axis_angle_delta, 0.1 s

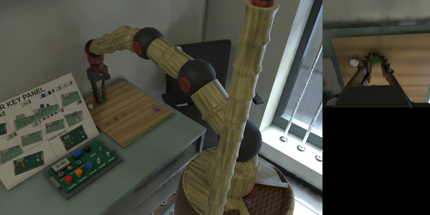R 824 -47 32, 0 0 -100, 0 -100 0, 23. Base. Camera -213 612 946, 53 -57 -63, -72 -70 2

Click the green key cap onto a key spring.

position: 0.0 0.0 0.2; gripper: 1.4
base: 0.0 0.0 0.0
